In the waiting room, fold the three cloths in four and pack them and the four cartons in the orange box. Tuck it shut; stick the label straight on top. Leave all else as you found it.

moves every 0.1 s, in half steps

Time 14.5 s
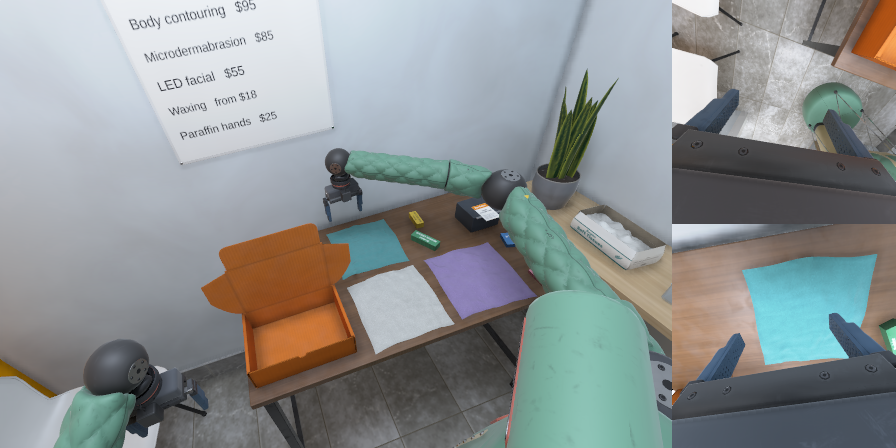C540 R485683479500600500592500539110e606643441 L397673309500600500592500539110e386673197

R504496499 L502496499
R504494499 L504494499
R502488499e485496499 L504488499e498486505
R502478499e485486499 L504478499e498476505
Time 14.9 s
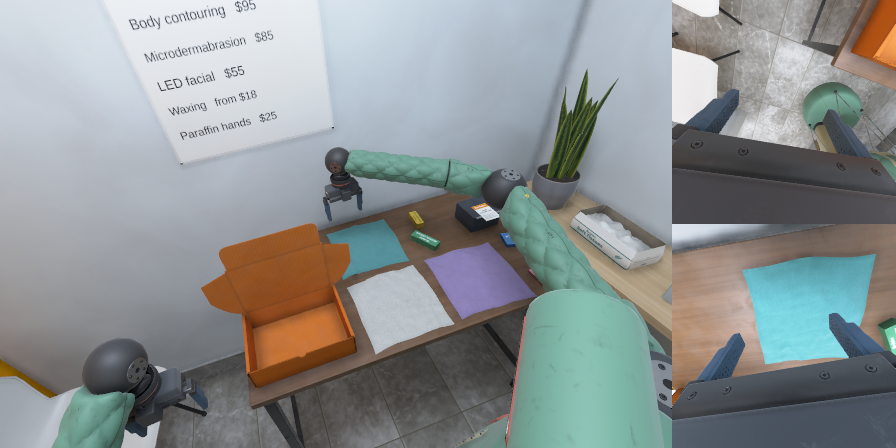C540 R485682479500600500592500539110e606642440 L397672310500600500592500539110e386673197

R501468497e485476499 L502466499e497464503
R503460497e485470499 L504458499e498460505
R504450499e485462499 L504448499e496452508
R504446499e485460499 L504446499e496450508
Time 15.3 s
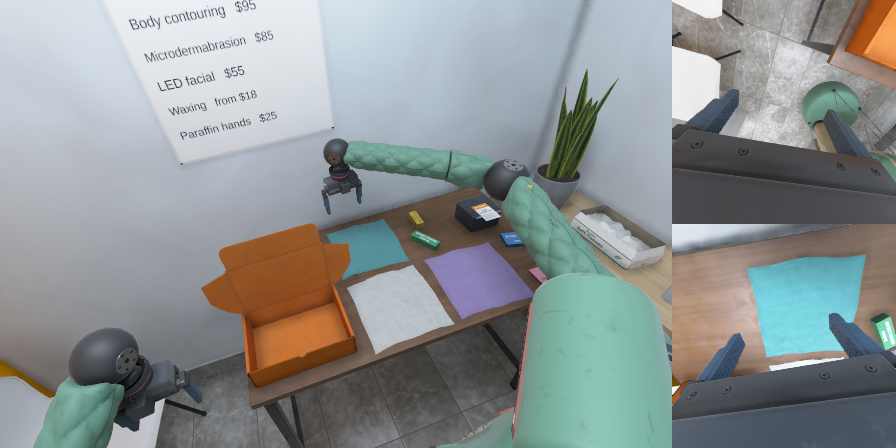C540 R486673479500600500592500539110e606634440 L397663309500600500592500539110e386666197

R502444499e485458499 L502444499e496448508
R502446499e485458499 L502446499e496448506
R502452499e485460499 L502450499e498448505
R504454499e485460499 L504454499e497450503
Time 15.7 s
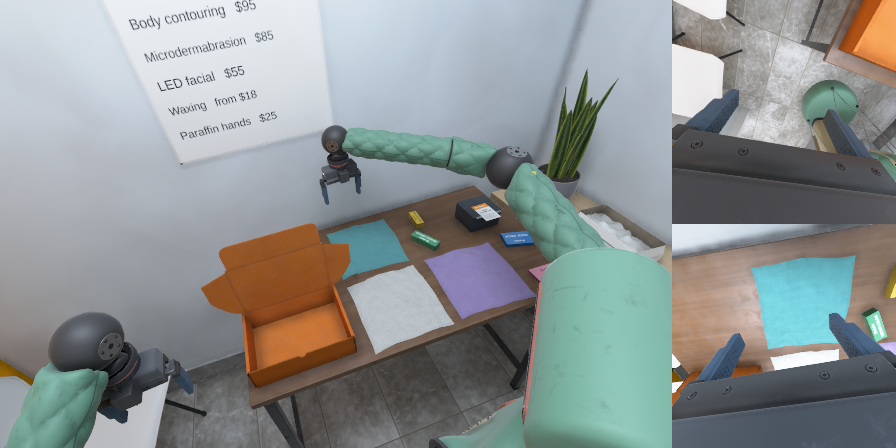C540 R485663479500600500592500539110e606625440 L397653310500600500592500539110e386656198

R504456499e485464499 L504456499e498454505
R504458499e485466499 L504458499e498456505
R502458499e485466499 L502456499e498456505
R501454497e485462499 L504454499e498452505
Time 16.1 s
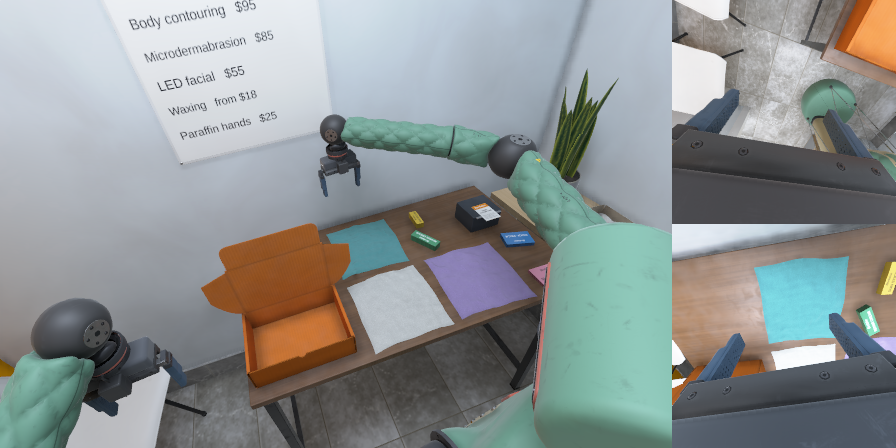C540 R486654479500600500592500539110e606616440 L397645310500600500592500539110e386647198

R501450497e485460499 L504450499e498450505
R504450499e485458499 L504450499e498448505
R504450499e485460499 L504450499e498448505
R504450499e485458499 L502450499e498446505
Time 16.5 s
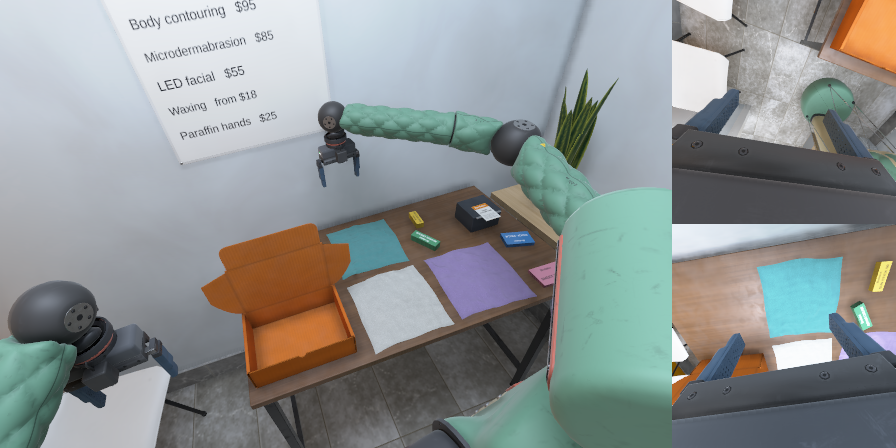C540 R485644479500600500592500539110e606606440 L397635310500600500592500539110e386638198

R504450499e483458500 L502448499e498446505
R504446499e483456500 L504446499e496446506
R502446499e483458500 L504446499e496446506
R502450499e483458500 L504448499e498446505
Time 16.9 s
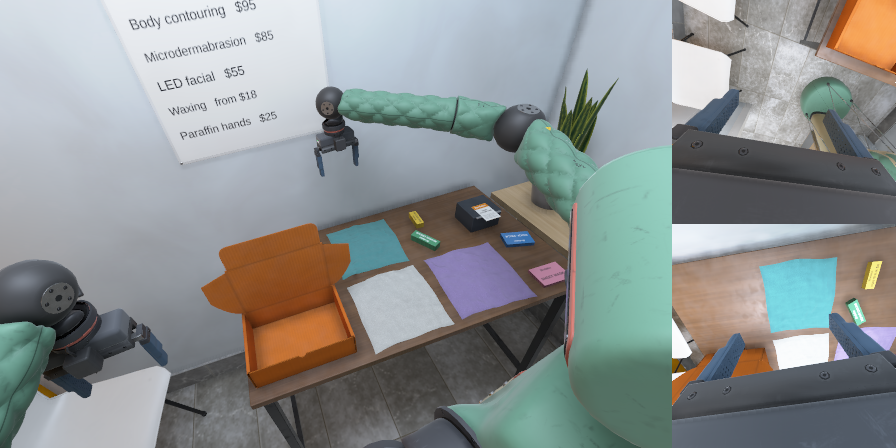C540 R485634479500600500592500539110e606596440 L397625310500600500592500539110e386628198

R504452499e483458500 L504450499e498446505
R503450497e485458499 L504450499e498448505
R503448497e483458500 L504450499e498446505
R504456499e483460500 L503456497e499448503
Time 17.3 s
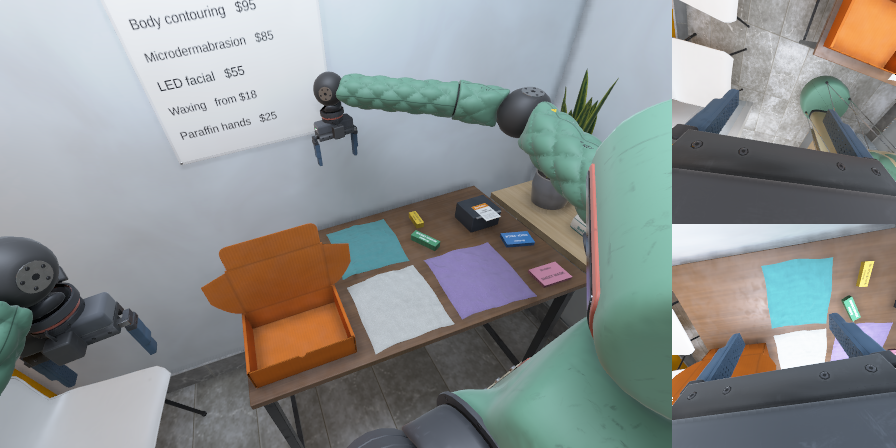C540 R485625479500600500592500539110e606586440 L397615310500600500592500539110e386617198

R504466499e485466499 L503464497e501452502
R504474499e483476500 L504472499e497464503
R504484499 L504484499e497480503
L502490499
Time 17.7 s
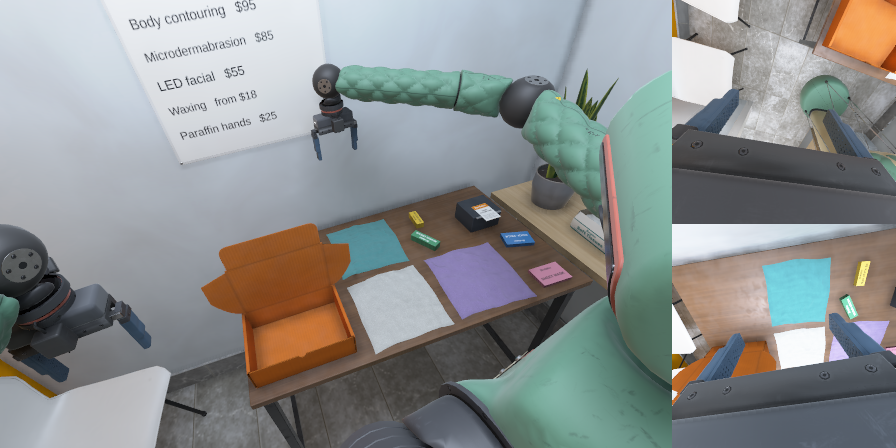C540 R486621479500600500592500539110e606580441 L397611309500600500592500539110e386611197

hold
hold
hold
hold
B496493500
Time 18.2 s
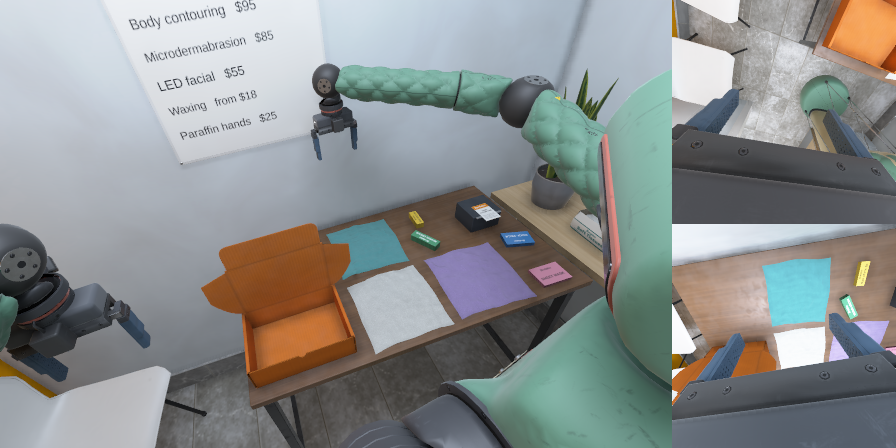C540 R485620479500600500592500539110e606580441 L397611309500600500592500539110e386611197

B490480500
B485470500
B485470500
B489478499
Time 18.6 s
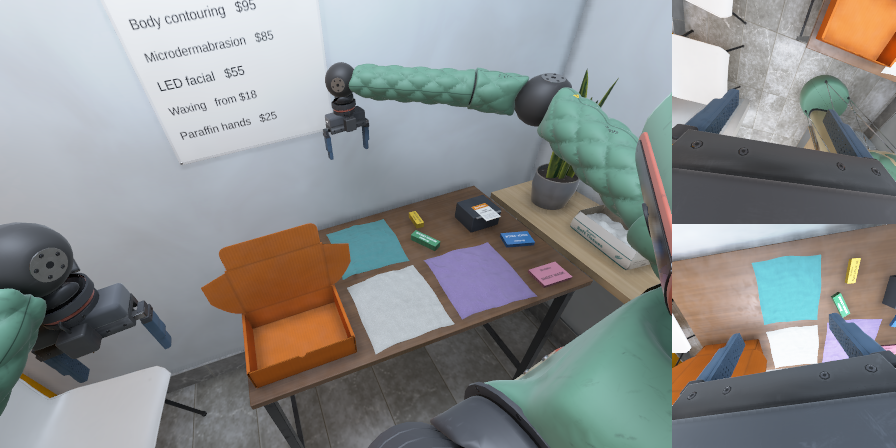C540 R497620478500600500592500539110e619580440 L409610309500600500592500539110e397611196

hold
hold
B500499500
R490500497 B499498500
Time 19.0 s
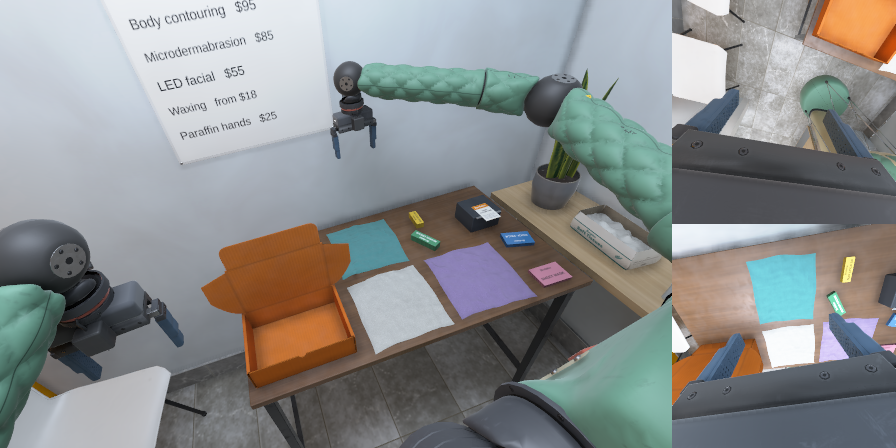C540 R499621478501600500592500539110e619580439 L410612309501600500592499539110e400611196

B498497500
B498496500
B497495500
B497494500
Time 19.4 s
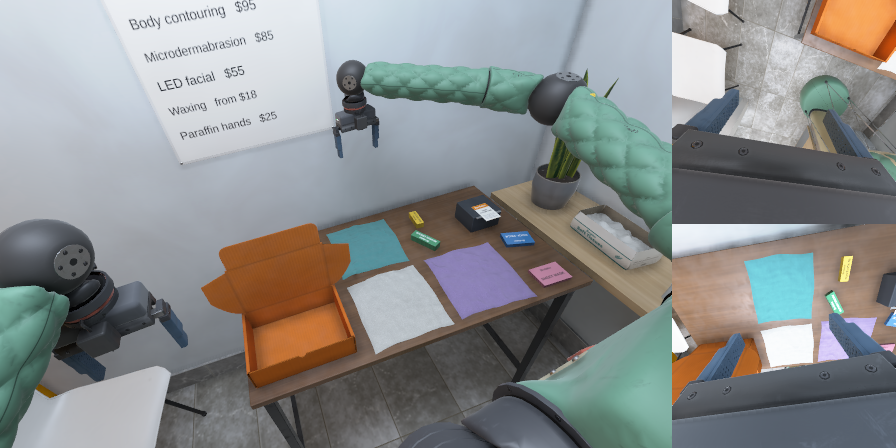C540 R503620478500600500592500539110e623580439 L414610309500600500592500539110e402611196

B497494500
B497493500
B496493500
B496492500
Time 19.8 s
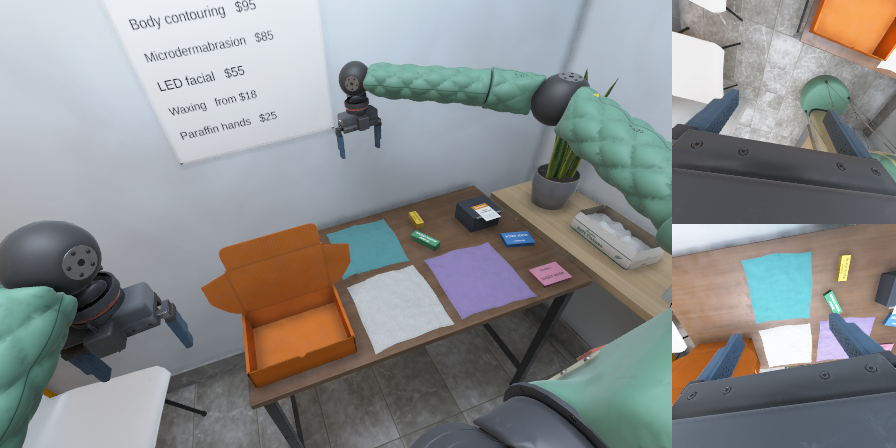C540 R504621478501600500592500539110e625580439 L415611309501600500592500539110e405611196

B496491500
B495490500
B495491500
B495490500
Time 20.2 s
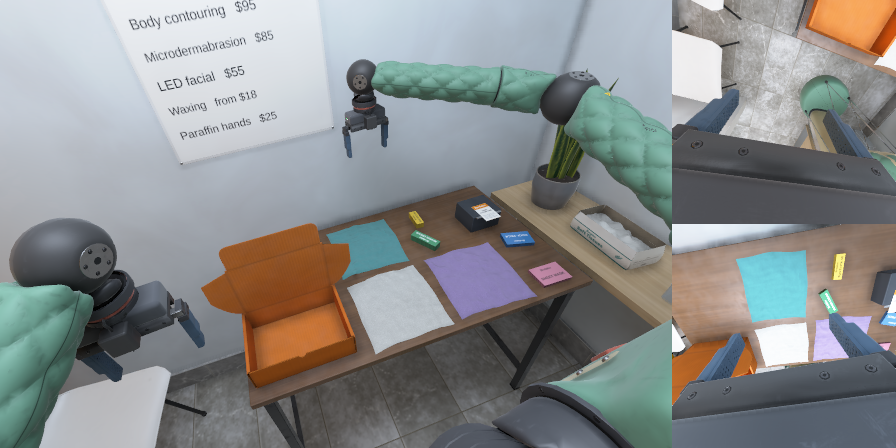C540 R510620477500600500592500539110e630580439 L421611308500600500592500539110e409611196

B495490500
B495490500
B495490500
B495490499
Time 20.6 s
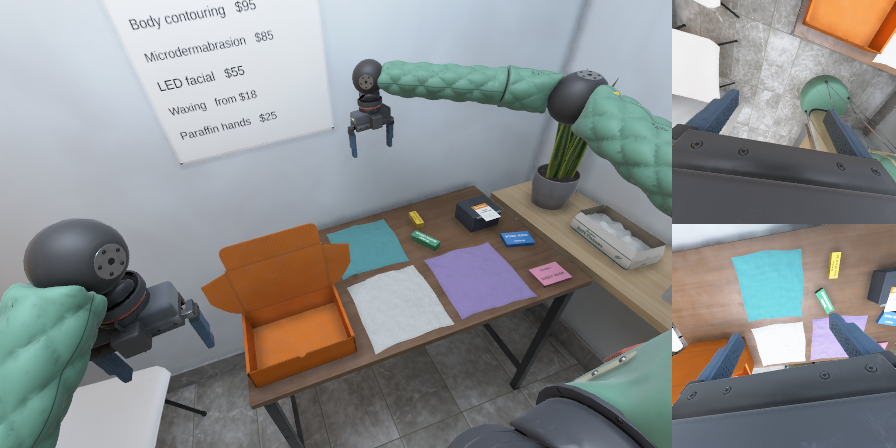C540 R514621477500600500592500539110e634580439 L425611308500600500592500539110e414611195

B495490499
B495490500
B495491500
B495491500
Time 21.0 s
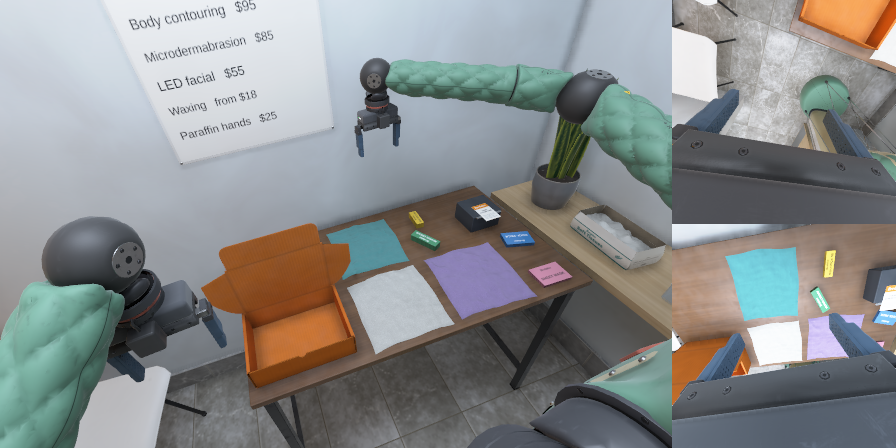C540 R519620477500600500592500539110e639580438 L429611308500600500592500539110e418611195

B495491500
B496491500
B497493500
B497493500
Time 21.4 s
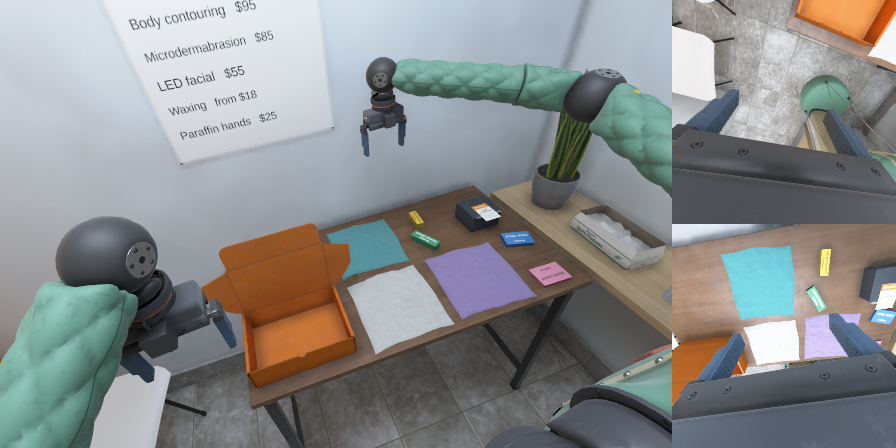C540 R523620477500600500592500539110e643580438 L433611308500600500592500539110e422611195

B496494500
B497494500
B497495500
B498496500
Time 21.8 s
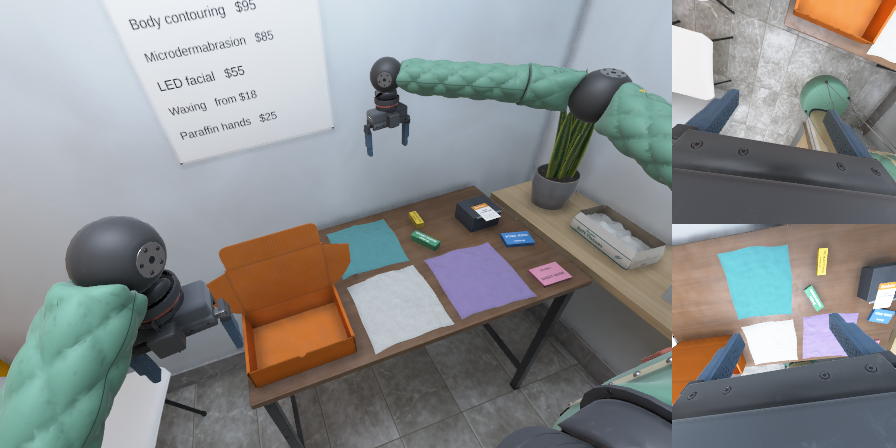C540 R525620476500600500592500539110e646580438 L436611307500600500592500539110e425611195

B498497500
B499497500
hold
hold
